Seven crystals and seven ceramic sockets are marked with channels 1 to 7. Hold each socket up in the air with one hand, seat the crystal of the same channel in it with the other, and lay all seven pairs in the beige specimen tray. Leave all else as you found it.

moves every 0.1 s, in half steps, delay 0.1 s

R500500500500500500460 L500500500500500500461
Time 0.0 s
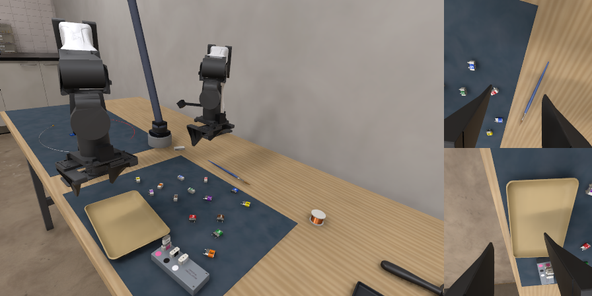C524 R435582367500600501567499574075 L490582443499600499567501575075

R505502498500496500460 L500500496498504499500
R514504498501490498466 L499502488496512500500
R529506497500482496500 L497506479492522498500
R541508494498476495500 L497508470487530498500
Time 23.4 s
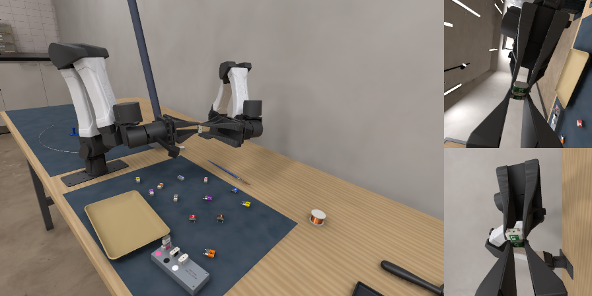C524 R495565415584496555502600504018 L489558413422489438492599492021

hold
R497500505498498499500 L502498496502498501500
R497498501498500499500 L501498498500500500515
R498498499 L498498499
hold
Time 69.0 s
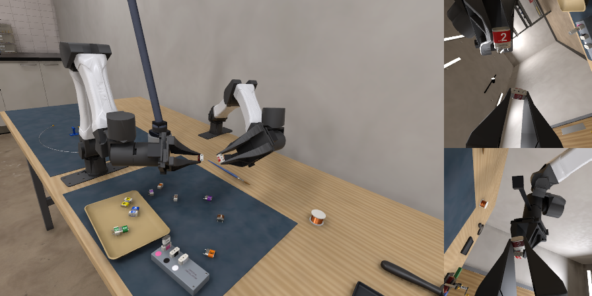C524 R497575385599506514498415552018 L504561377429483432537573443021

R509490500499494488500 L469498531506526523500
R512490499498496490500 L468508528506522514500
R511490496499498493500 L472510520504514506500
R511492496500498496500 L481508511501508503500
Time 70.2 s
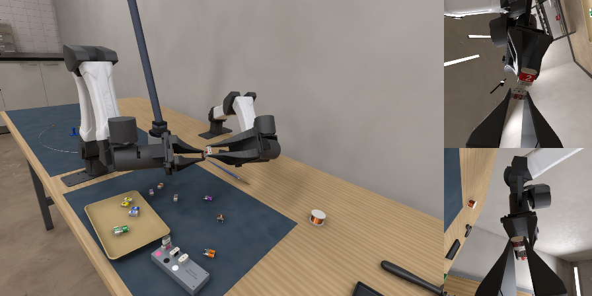C524 R500572385598498518489416554018 L497560382421475444517579441021

R502488492
hold
R499496497499500502500
hold
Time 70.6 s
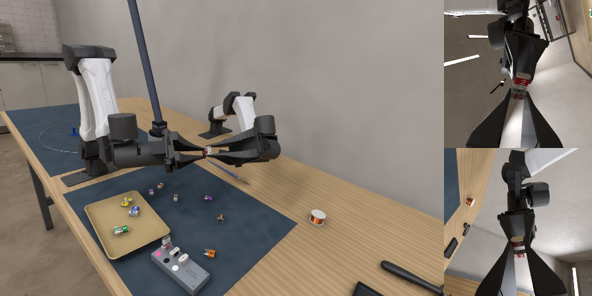C524 R500571384598498517489417554018 L497560382421475444516579441021

hold
R500500500499498502500
R501500498501498503500
R502498492499500502500 L496508504503504499500
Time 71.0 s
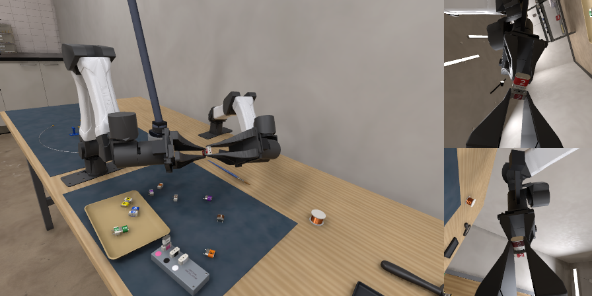C524 R500571383598500518490416554018 L497560382421475444516579441021

R504494488498502499500 L494512508504506497500
R504492488 L494512508
R503494490498504499500
hold
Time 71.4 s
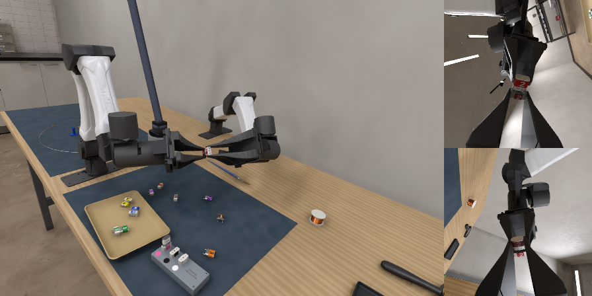C524 R500570383598501519490416553018 L497561383421475444516580442021

hold
R507490477494512495500 L490514515501512494500
R509486464492518494500 L484520523503516490500
R514478451489524490500 L476530530505522487500
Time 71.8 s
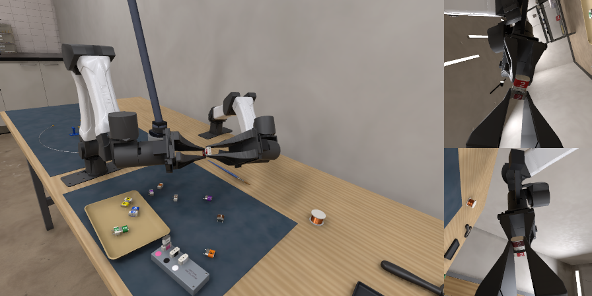C524 R500570383598500518490416554018 L497561383421475445516579441021

R516468441486530488500 L471542535506526483500
R518456442483528485500 L472556537512528481500
R519446445482528482500 L473570540516532481500
R521442432479536480500 L469574547517536480500
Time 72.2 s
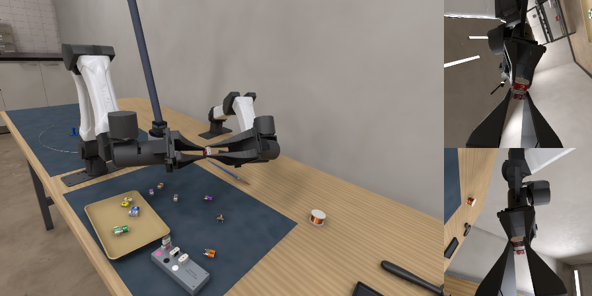C524 R501569382598500518490417555018 L496561383420475445516579441021

R522438417477546479500 L463576555515542474500
R522434417477544475500 L461584559518544473500
R520432425480538472500 L465586556521542472500
R517452444484530478500 L475566541515530479500
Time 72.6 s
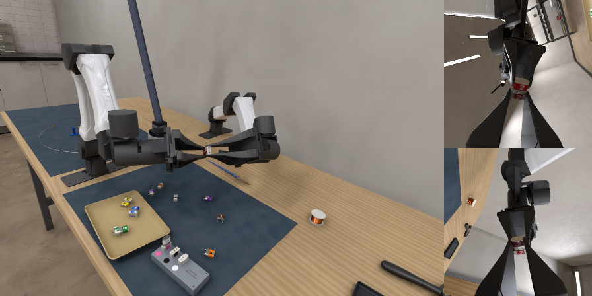C524 R501569381598501519490416554018 L496561383420474446514579441021

R514470467488520487500 L486538524509518487500
R509488491494508495500 L499512511503506495500
R504506511502500501500 L508492497500496500500
R500508513504498502500 L509488496499494502500
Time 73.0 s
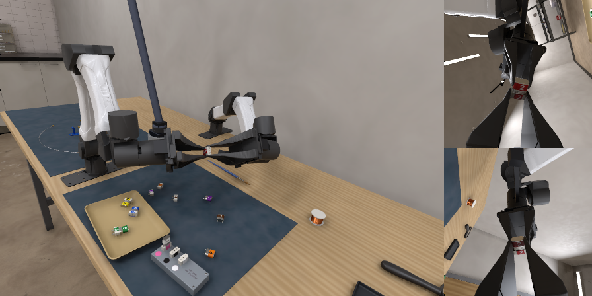C524 R501570383598501520490416553018 L497561382422474443516580442021

R500504509502498501500
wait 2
R500496500498500499500 L497494501498500499500
R503494495496502498500 L496498504498502499515
R503494495 L497498505499502497500
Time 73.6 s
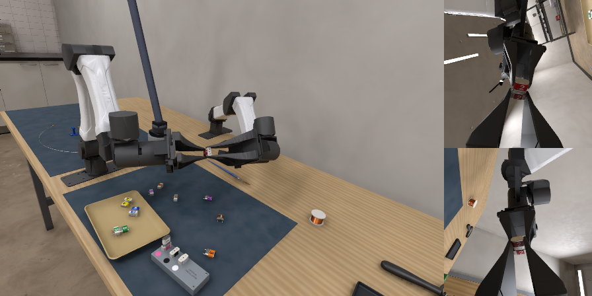C524 R501570383598501519491415552018 L497561383422475443516580442021

hold
R501496498
R499496497498502499500 L499500502
R494498486497506501500 L504502504497498496500
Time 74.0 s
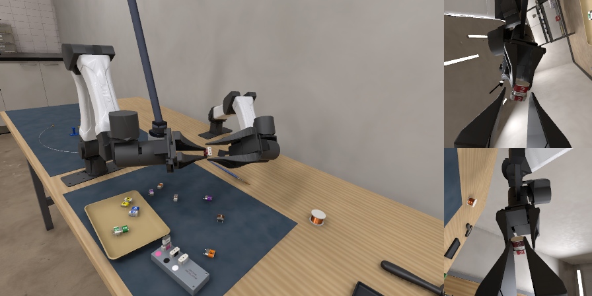C524 R501570382598501519491416553018 L497561383421475444516580442036

R487502473497510505500 L508504506495496493500
R489506456496516512500 L500508500493490487500
R493510443495520518500 L493510492492486480500
R496514433495524524500 L484516483491482473500
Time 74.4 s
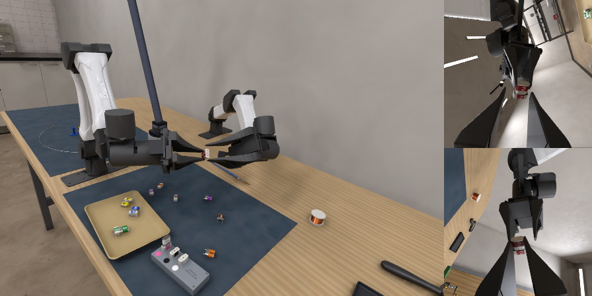C524 R500570376599506511499417555018 L497563383422478441523577440036

R494520428494526530500 L471522478491482469500
R490526430492524534500 L461530480494482463500
R488532436491522536500 L454534484496486460500
R481536444490520538500 L453538492497490458500
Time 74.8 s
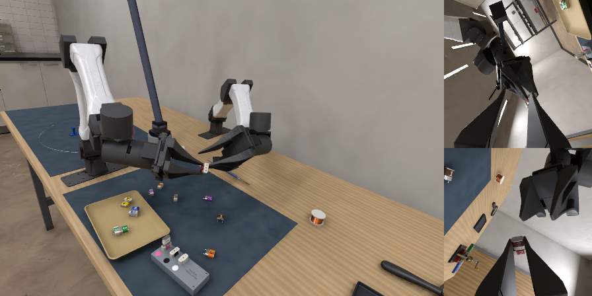C524 R499573365597522497520420557018 L493566380425488434542568440036

R477542448491518540500 L452540498497494458500
R470544453492514543500 L453540503498496456500
R465542458492510543500 L456540507499500457500
R459540466492508543500 L459542511499502457500
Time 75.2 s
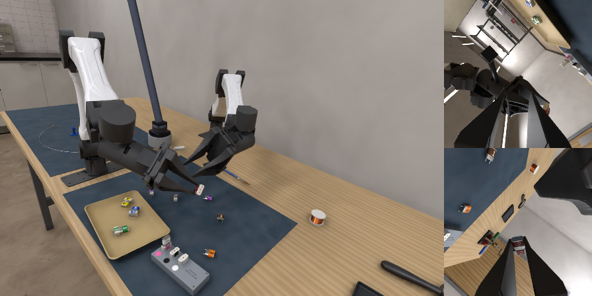C524 R494581354586548483548433557018 L483575380428510431563550441036

R454540475494506544500 L460540513499506457500
R449536481494502544500 L459536515499508457500
R446534484495498545500 L460532518499510457500
R443532489496496543500 L461528520498512459500
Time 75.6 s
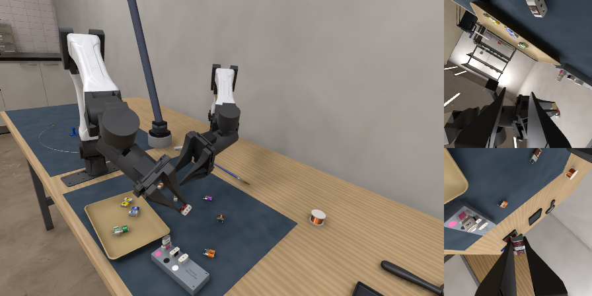C524 R486588350570568479565452558018 L475583382430529435572531437036

R438532493498496544500 L462526526498516459500
R437528497498492544500 L466526528499518462500
R436524499499490542500 L469524527499520462500
R434518502501488543500 L469520527499522462500
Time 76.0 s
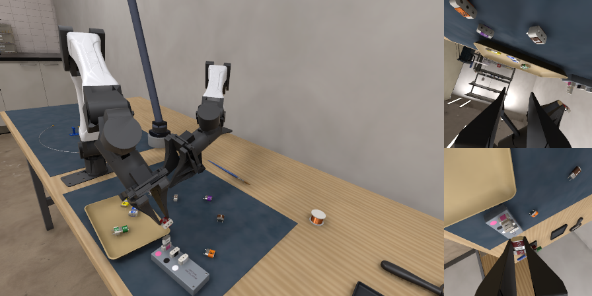C524 R475593349549585480574472561018 L468588387433547442570513430036

R432516506502488544500 L471520526499522462500
R432512506503486542500 L472522528501524462500
R434512507505484538500 L471522530502526465500
R443510507505484534500 L472520528504528466500
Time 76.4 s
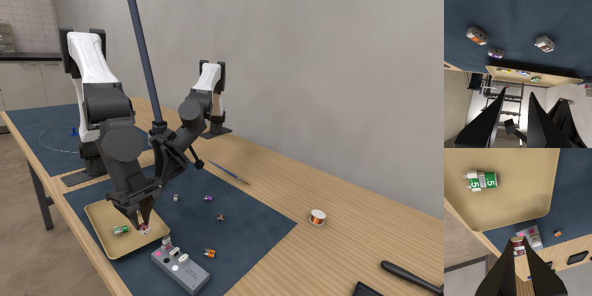C524 R462596350526595485574491567018 L462591392438562452559496419036

R453510508504486527500 L473518527503528468500
R468510506503490520500 L478516522501524471500
R480510503503494513500 L484516519502520479500
R488508501 L488516514501516485500
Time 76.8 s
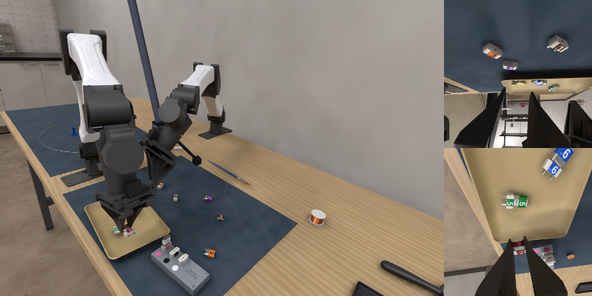C524 R455598351512599489569500572018 L457594396443572461545488411036

L490514511501510489500
L496510504
L502506501502502496500
L502504501
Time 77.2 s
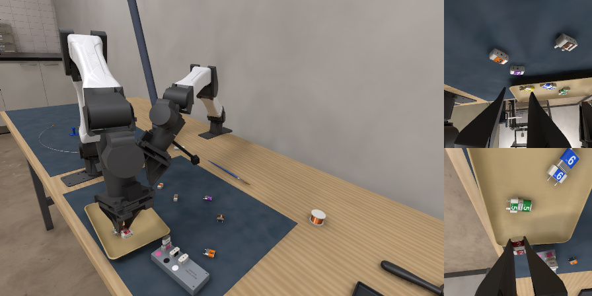C524 R454598351510599490568501573018 L455596398446577466537485408036

hold
R497506501 L502506501
R497520501499498502500 L504520502504500497500
R498534499 L506536501507500499500
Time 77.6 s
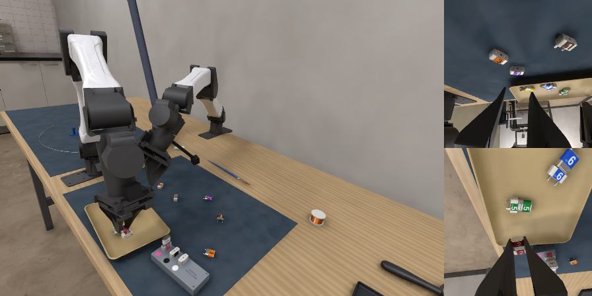C524 R454599351510599490568501573018 L455596398446577466537486408036

R498542499 L504542500507502499500
R497542501499500502500 L502540501
R497532501 L500530500503502499500
R499520497 L500522500
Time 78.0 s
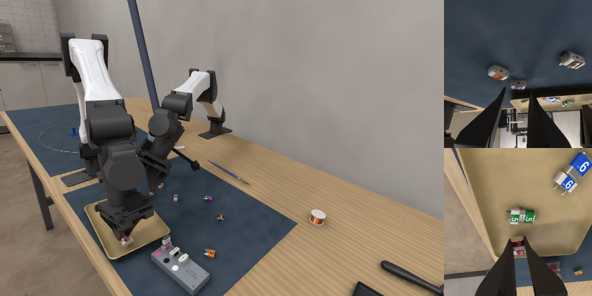C524 R453606352509599490568501573018 L456603399446579469536489407036

R501510498
R501508498
hold
R501506498499500502512 L501506498498500499464
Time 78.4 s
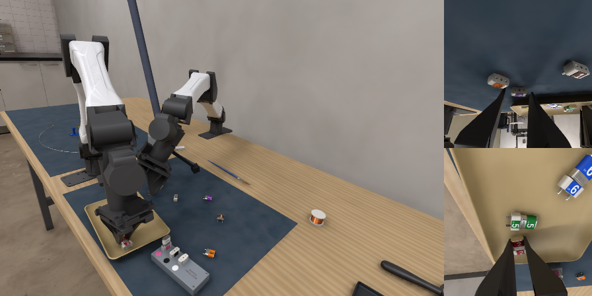C524 R453607352509599490568501573018 L456604399446579470536490407036

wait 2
R502504496498500499500
R501502498 L503502495
R507486504498498499500 L507486499500498500500
R516468513500496500500 L515468505499496502500
